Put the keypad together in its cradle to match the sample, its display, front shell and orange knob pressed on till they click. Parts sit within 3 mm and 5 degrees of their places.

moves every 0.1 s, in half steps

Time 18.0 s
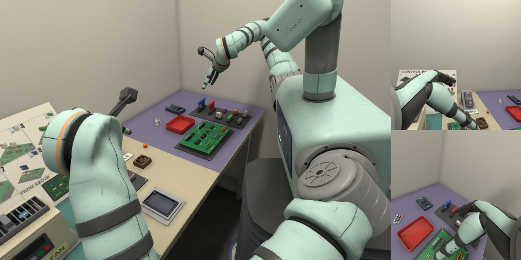C533 R509586459455589505535513593081t513490603i518589604m503590605e573539486 L448562344516560579592520466080t513510603i518411604m503411605e494594259

R503496499 L503498499
R503504499 L500506500e505488484
R500522500e499508495 L498522499e513474459
R498536499e499516490 L498536499e513476452
R500536500501500498500e492546502 L498538499501500498500e509486461
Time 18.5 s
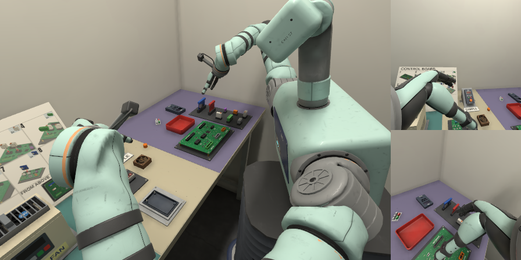C533 R509592459455589505535512593081t513490603i518589604m503590605e572541485 L448569344516560578592519466080t513510603i518411604m503411605e496590252

R503528499e479580523 L503528499e506488471
R506514501499500502500e481570524 L507508500e508482479
R508498502e494530510 L510492499501500503500e508482491
Re499502502 Le504490498
hold
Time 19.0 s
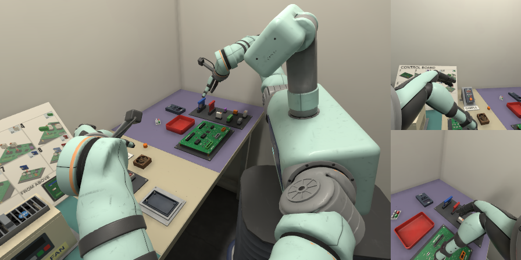C533 R509595459454589505535513593081t513490603i518589604m503590605e569554489 L449571344516560579592520466080t513510603i518411604m503411605e498585246

hold
hold
B501503496
B505513485
B510526471
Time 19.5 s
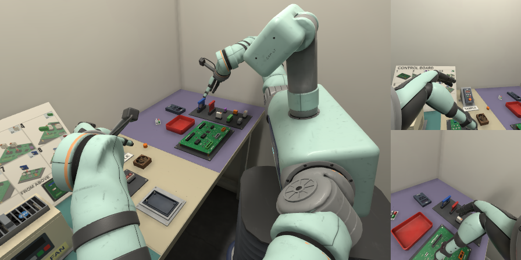C533 R511595460454589506538513591081t513490603i518589604m503590605e571554487 L447571346518560578591520463080t513510603i518411604m503411605e495586246

B515537457
B519546446
B521552440
B523554437
B523553437
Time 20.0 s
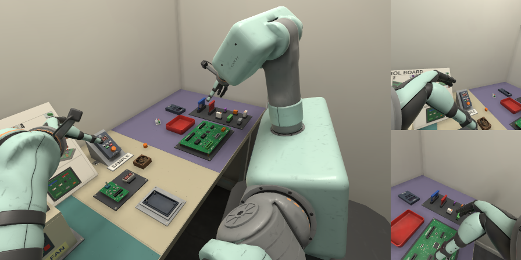C533 R517596449457589516557513581081t513490603i518589604m503590605e582553464 L429572353535560572581519444080t513510603i518411604m503411605e459586244

B520548444
B516540454
B511529466
B506516481
hold
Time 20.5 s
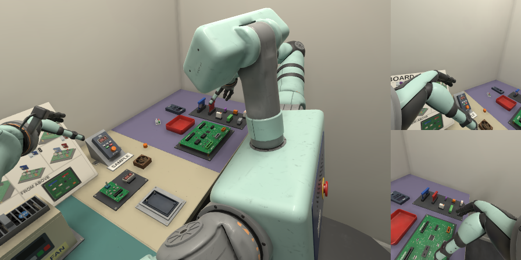C533 R519595441460589522567513573081t513490603i518589604m503590605e587554446 L420572357545559567572519434080t513510603i518411604m503411605e431585247

hold
R511494497
L497500493500500500500
hold
hold
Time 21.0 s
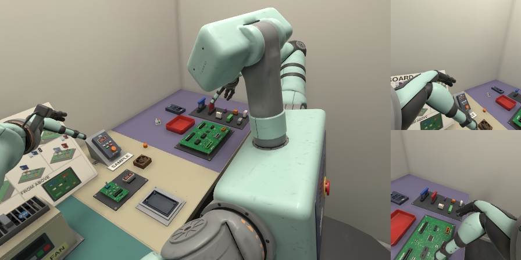C533 R520595442460589522567513573081t513490603i518589604m503590605e587553446 L421571358545560567573519434080t513510603i518411604m503411605e431585247

hold
hold
R505496496 L503498495
hold
R504496498 L500500496
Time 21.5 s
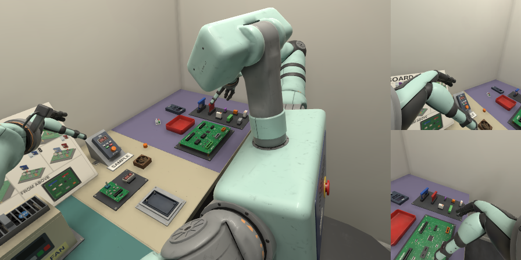C533 R520595442460589522567513573081t513490603i518589604m503590605e587553446 L421571358544560567573520434080t513510603i518411604m503411605e431585247

Li499500500m500510501
Li497500500m500536490
Li496500500m501549469
Li496500500m502536462
Lm501516472
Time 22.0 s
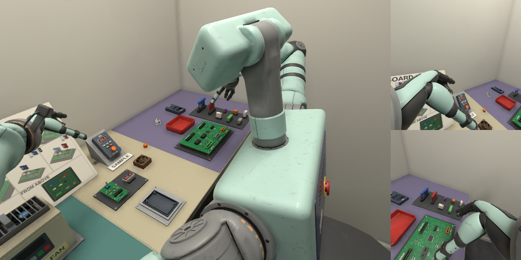C533 R520595442460589522567513573081t513490603i518589604m503590605e587554446 L421571358544560567572520434062t513510603i513411604m505461572e431585247

hold
L500498496m500502494
Lm500501496
L502502497498500499500
L507516504489500498500
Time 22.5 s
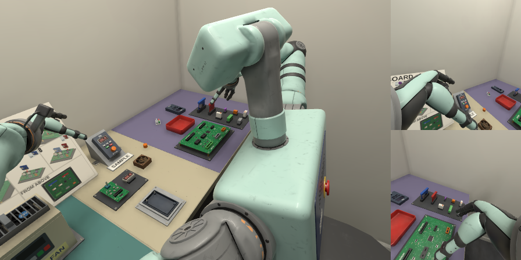C533 R520595442460589522567513573081t513490603i518589604m503590605e587554446 L421572358545561565573518434060t513511603i513411604m505464563e431585247

L516544516473502498500e478502545
L525572529455502501500e469500568
L530588532441496509500e466486584
L526588527434490521500e467474597
L513574517433486534500e474462606
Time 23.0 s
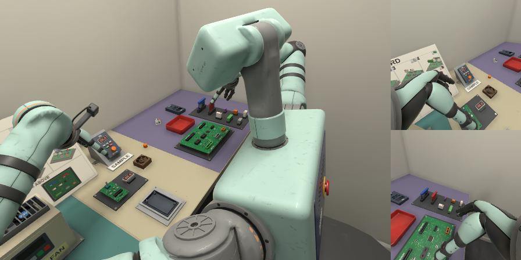C533 R520595442460589522567513573081t513490603i518589604m503590605e587554446 L427595365535589529576491435060t513511603i513411604m505464563e425581263

L499550509440482546500e482456604
L492524502453482547500e490458590
L488506500468486541500
L491496499484492527500
L498496496496496511500
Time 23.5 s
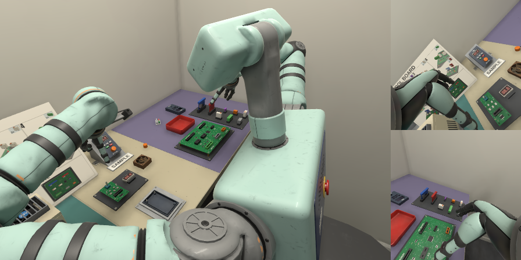C533 R520595442460589522567513573081t513490603i518589604m503590605e587554446 L424600366500600500585500447060t513511603i513411604m505464563e423570280

hold
L500498496500500500500
hold
L501500498t500497501i500507502
L502508497t500492501i500509501
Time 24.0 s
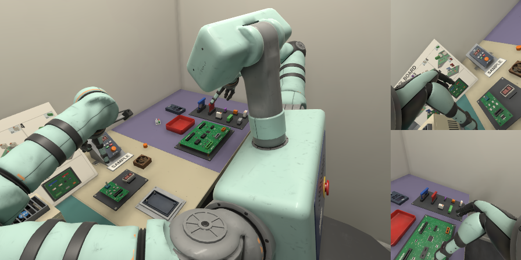C533 R520595442460589522567513573081t513490603i518589604m503590605e587554446 L424600366500600500585500447057t513509604i513415605m505464563e423570281

L500518496t500490501i500508501
L500534496t500495500
L502550497t500495501i500505501m500500499
L502560497t500484501i501517501m500500498
L500562496t500499500i500499500m501500500
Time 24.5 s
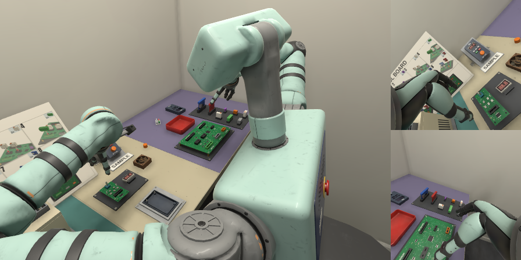C533 R520595442460589522567513573081t513490603i518589604m503590605e587554446 L424613365500600500585500447034t513494606i513430607m505464562e422577280

L501560494
L504554498m500500501
L503546499
L502536501
L502522501
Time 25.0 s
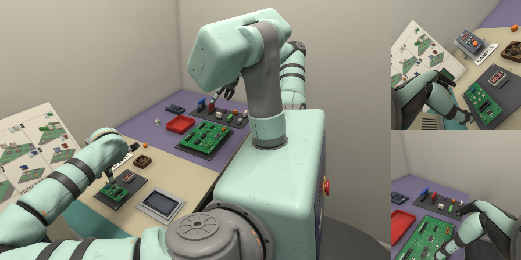C533 R520595442460589522567513573081t513490603i518589604m503590605e587554446 L424626366500600500585500447045t513500605i513421606m505464563e422586280

L503512499
hold
L501500498
hold
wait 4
L501496494
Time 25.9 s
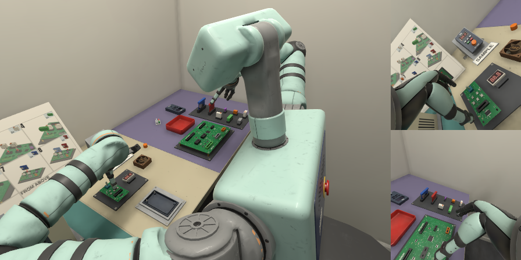C533 R520595442460589522567513573081t513490603i518589604m503590605e587554446 L424628366500600500585500447045t513500605i513421606m505464563e422587281

hold
L501496494
hold
hold
L503502499
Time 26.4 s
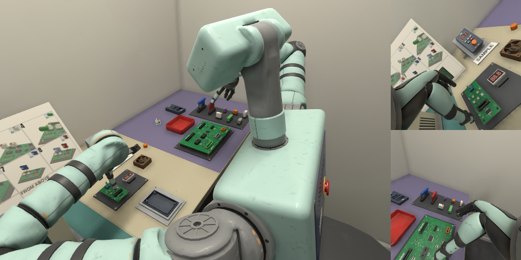C533 R520595442460589522567513573081t513490603i518589604m503590605e587554446 L424627366500600500585500447045t513500605i513421606m505464563e422587280

L502508501
L502516504
L503522507
L503524507
L503524507500502500500
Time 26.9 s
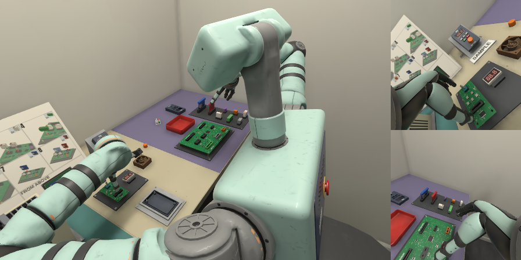C533 R520595442460589522567513573081t513490603i518589604m503590605e587554446 L425633368500600500585500447045t513500605i513421606m505464563e422590282

L503522507e505530519
L504522505
L502518504
L502514501
L503508499
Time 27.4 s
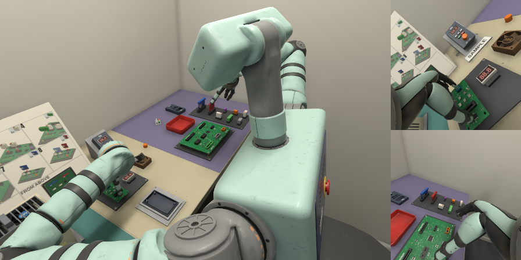C533 R520595442460589522567513573081t513490603i518589604m503590605e587553446 L425639370500600500585500447045t513500605i513421606m505464563e423596284

L501506498
L501502498
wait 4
Lt500496500i500504500
hold
Lt500496500
Lt500496500i500499500
Lt500501500i500499500
Lt500496500i500505500m500500499
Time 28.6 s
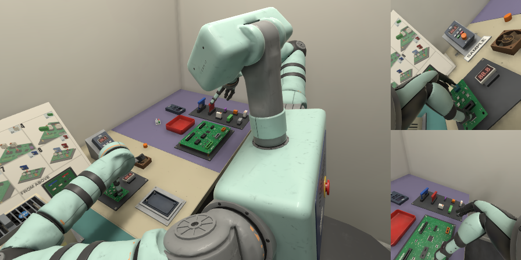C533 R520595442460589522567513573081t513490603i518589604m503590605e587553446 L425640370500600500585500447040t513497605i513423606m505464562e423596284

Lt500491500i500511500m500500497
Lt500488500i500513500
Li501512500m500500497
Lt500487500i501513500m500500497
hold
Lm500500497
hold
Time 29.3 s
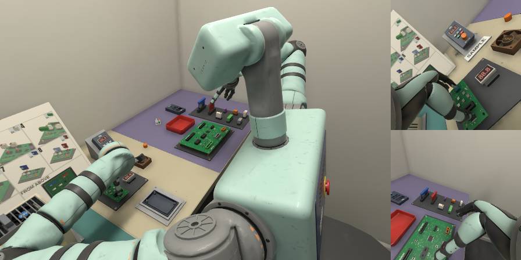C533 R520595442460589522567513573081t513490603i518589604m503590605e587553446 L425639370500600500585500447039t512496605i513425605m505464556e423596284

hold
L502494497m500500498
L502486497
L501478498
L502466497500504500500t501487500m500499498
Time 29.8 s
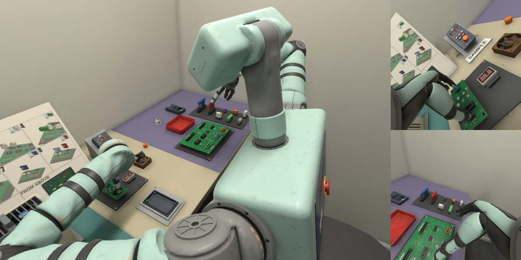C533 R520595442460589522567513573081t513490603i518589604m503590605e587553446 L425636370500600500584500446038t512496605i513425605m505464554e423595284

L506452494500510500500
L511440493500524500500
L519430492500538500500
L525424489501548498500
L528420489501556498500
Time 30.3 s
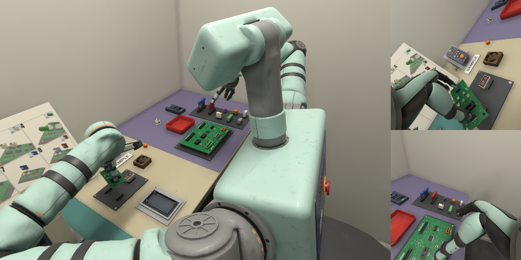C533 R520595442460589522567513573081t513490603i518589604m503590605e587553446 L430618368500600500563500422039t513495605i513425605m505463553e422586279

L528418489500558500500
L527418490500558500500
L527420490501558498500
L528420489501558498500
L528430489501558498500e498494520
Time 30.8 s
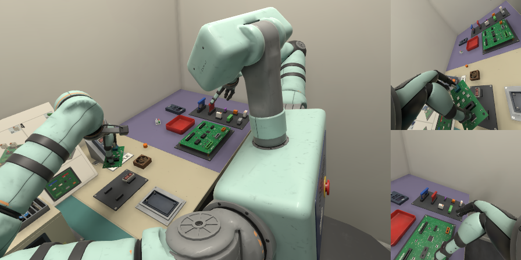C533 R520595442460589522567513573081t513490603i518589604m503590605e587553446 L437596366500600500512500401039t513495605i513425605m505463553e422579274

L528446489500558500500e497504528
L528466489498558499500
L528484489499558497500
L528496489501558498500
L528498489500556500500
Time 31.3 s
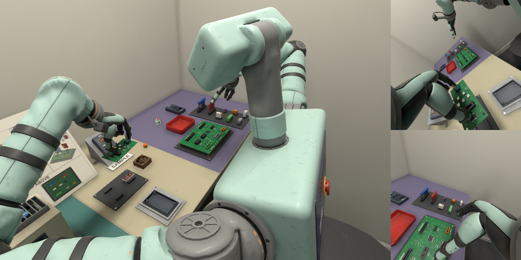C533 R520595442460589522567513573081t513490603i518589604m503590605e587553446 L445591364500600500457500410039t513495605i513425605m505463553e422581279

L527498490500556500500
L528498491500558500500
L528500489500558500500
L528504489500556500500
L528516489498556499500e503520549
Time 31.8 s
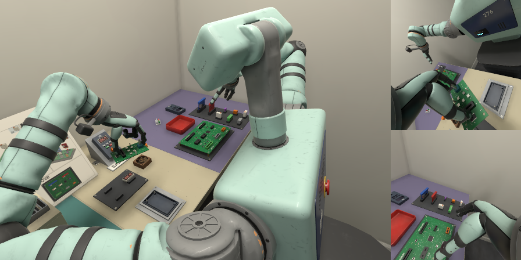C533 R520595442460589522567513573081t513490603i518589604m503590605e587553446 L453592362500600500416500446039t513495605i513425605m505463553e422583287

L528532489498558499500
L529550490500558500500
L529566490500556500500
L528574489500556500500e504516528
L528576489500556500500e500488519
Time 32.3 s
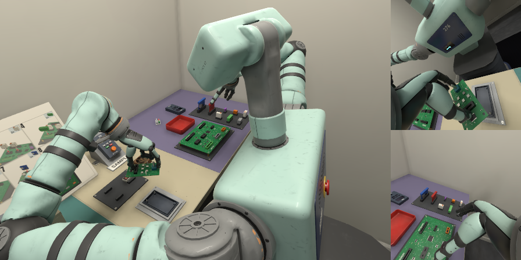C533 R520595442460589522567513573081t513490603i518589604m503590605e587553446 L460609360500600499400500499039t513495605i513425605m505463553e423591295

L526574488502554501500e503494525
L528572489502558501500e505488534
L529570490500556500500e506474541
L525566489500548500500e509488540
L517556491500536500500e511514537
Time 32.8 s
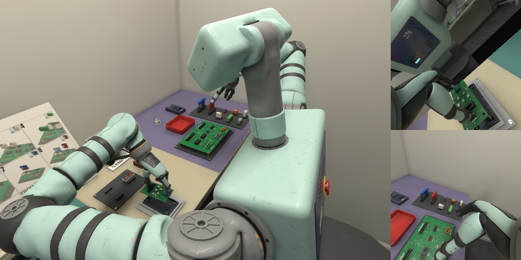C533 R520595442460589522567513573081t513490603i518589604m503590605e587554446 L467629357500600499412500547039t513495605i513425605m505463553e424587302

L511544493500522500500e510526527
L506530494
L502516497502502501500
L501508498
L501504498
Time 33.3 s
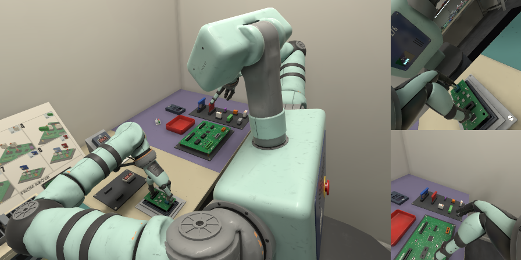C533 R520595442460589522567513573081t513490603i518589604m503590605e587553446 L468636357499600500415500553039t513495605i513425605m505463553e425592304

L502502497
L500500496
hold
hold
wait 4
L501500498497500501500
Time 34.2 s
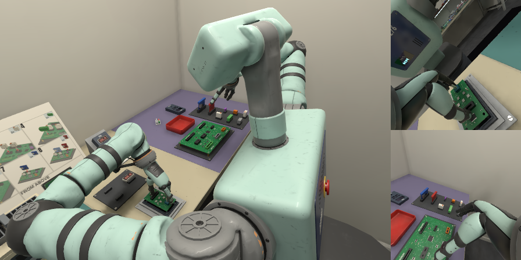C533 R520595442460589522567513573081t513490603i518589604m503590605e587553446 L468636357499600499415500553039t513495605i513425605m505463553e425592304

L503502499496500502500
L504502500496500502500
L503502499
L501504498499498502500
L500508496
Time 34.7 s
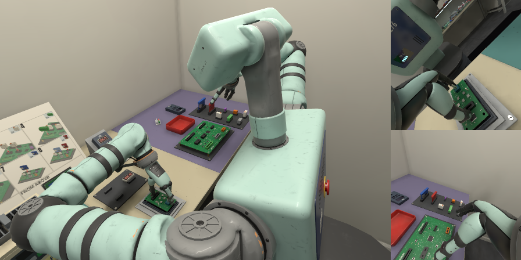C533 R520595442460589522567513573081t513490603i518589604m503590605e587553446 L468637358498600496415500553039t513495605i513425605m505463553e425592305

L500508496500500500500
L501508498
L501506498
hold
hold
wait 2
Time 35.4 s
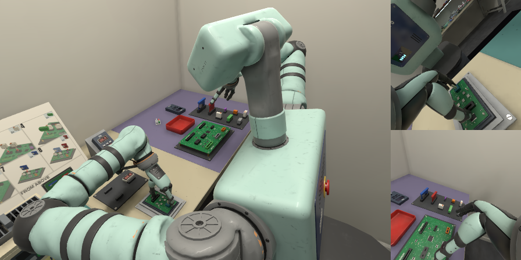C533 R520595442460589522567513573081t513490603i518589604m503590605e587553446 L468639358498600496415500553039t513495605i513425605m505463553e426594305

hold
Lt501494500i500506500
Lt500501500i500501500
Li500499500
Lt500501500i500498500
Lt500502500i500497500
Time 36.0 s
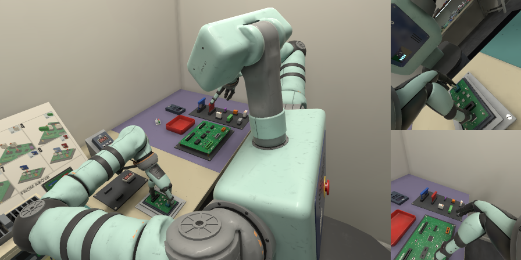C533 R520595442460589522567513573081t513490603i518589604m503590605e587553446 L468639358498600496415500553041t513498605i512424605m505463553e426593305

hold
Li500497500
Li500496500
hold
L502498497i500495499
L502496497
L502494497i500494499
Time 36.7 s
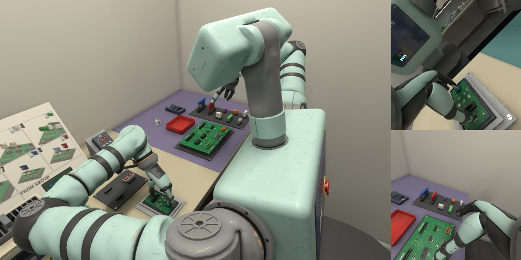C533 R520595442460589522567513573081t513490603i518589604m503590605e587553446 L468639358498600496415500553045t513499605i513420605m505463553e426593306

Li500499500m500501504
L499496497t500501500m500501506
Li500502500m500501507
Lt500501500i500501500m500500505
L502498497m500500504
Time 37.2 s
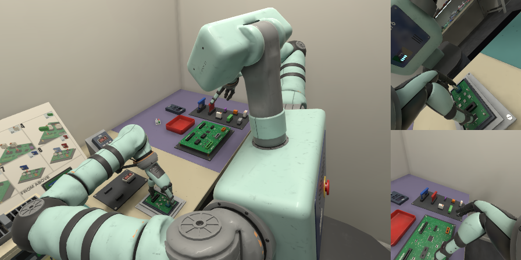C533 R520595442460589522567513573081t513490603i518589604m503590605e587553446 L468638358498600496415500553045t513500605i513421605m505464560e425593305

L502494497t500496500i500506500
L502488497
L499476497500498500500i500505500
L496464500500494500500t500497500i500504500
L487466506500484500500t500497500
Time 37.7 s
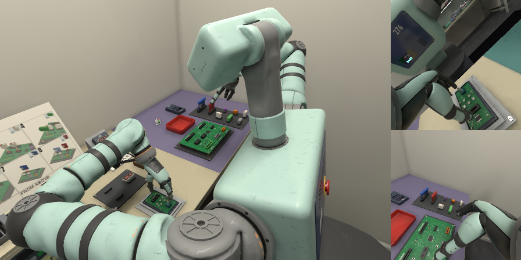C533 R520595442460589522567513573081t513490603i518589604m503590605e587553446 L467632358498600496413500549037t513496605i513428605m505464562e425589305

L476474516501468498500t500497500
L464484525503456499500t500497500i500501500
L456492530502448501500t500496500i500506500
L455494532502442501500t501484499i502518498m500500498
L455494532503440499500t500499500i500502500m500499500
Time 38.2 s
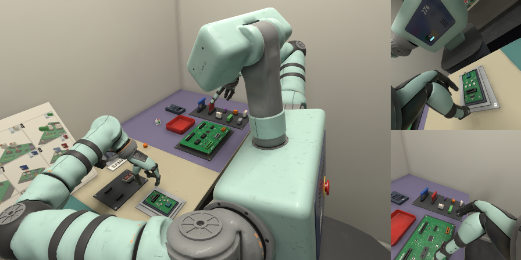C533 R520595442460589522567513573081t513490603i518589604m503590605e587553446 L457629367500600497400500504021t513485605i514440605m505464561e423588300

L455494532503442499500i500493501
L455496532502442501500m500500501
L455496532503442502500i500495500
L454494531503442502500
L455494532503442502500t500501500
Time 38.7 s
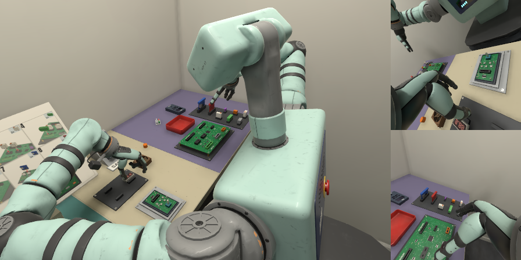C533 R520595442460589522567513573081t513490603i518589604m503590605e587553446 L443629376501600498413500450032t512491605i513430606m505464562e423588294

L454494533503442502500
L458496531502444501500
L463500527502448501500
L473508521503460502500
L487518511503476502500e501504510
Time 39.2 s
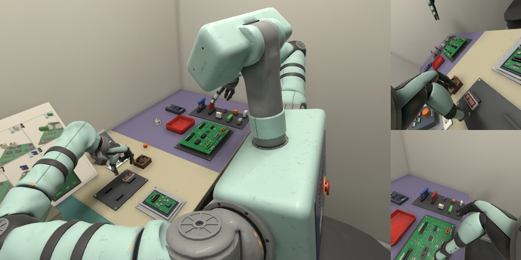C533 R520595442460589522567513573081t513490603i518589604m503590605e587553446 L433630385500600500444500417033t512492605i513429605m505464562e422587293

L499520502502488501500
L504516498
L503510495
L502502497
hold
hold
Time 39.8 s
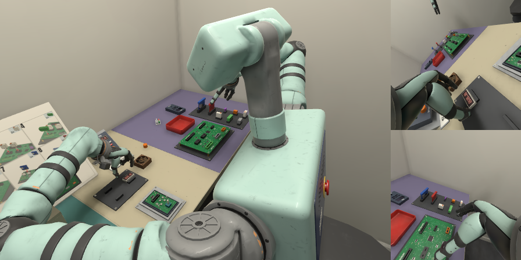C533 R520595442460589522567513573081t513490603i518589604m503590605e587554446 L433633385500600500447500415033t512492605i513429605m505464562e422588292

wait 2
L505504496
L507510497
L509518496
L512522496
L509522496
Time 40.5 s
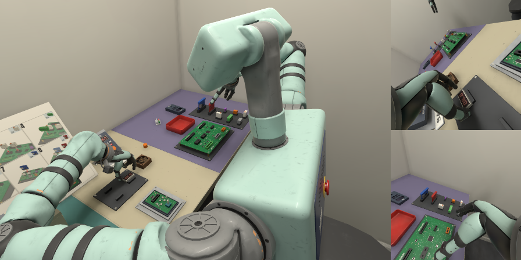C533 R520595442460589522567513573081t513490603i518589604m503590605e587554446 L435637385500600500447500415033t512492605i513429605m505464562e422590292

L507518497
L505512496499500502500
L503506495
L502502497
hold
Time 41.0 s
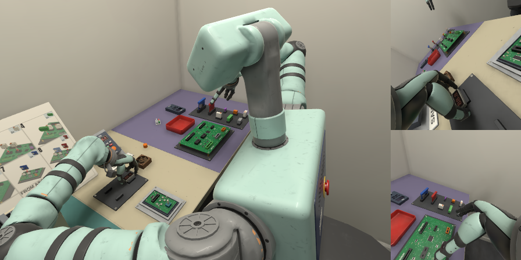C533 R520595442460589522567513573081t513490603i518589604m503590605e587554446 L436641384500600500447499415033t512492605i513429605m505464562e423592292

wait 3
Lt500496500i499505500
hold
Lt500496500i500505500
Lt500496500i500505500
Lt500496500i500506500
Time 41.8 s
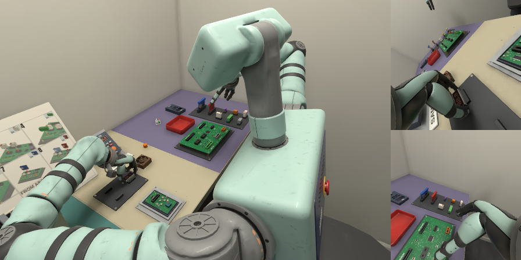C533 R520595442460589522567513573081t513490603i518589604m503590605e587554446 L436641385500600500447499415025t513488605i513435605m505464562e423592292

Lt500496500i500506500
Lt500493499i501508499
Lt502477494i503523493m500500498
Lt504464487i506535485m500500497
Lt504461484i506538482
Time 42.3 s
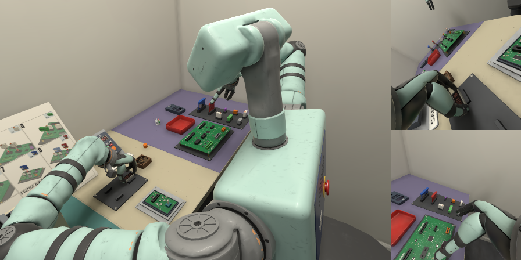C533 R520595442460589522567513573081t513490603i518589604m503590605e587554446 L436641385500600500447499415021t513484604i512439605m505464560e423592292

Lt504459483i507539481m500500497
hold
Lm500500497
hold
hold
L502494497i506540480m500500498
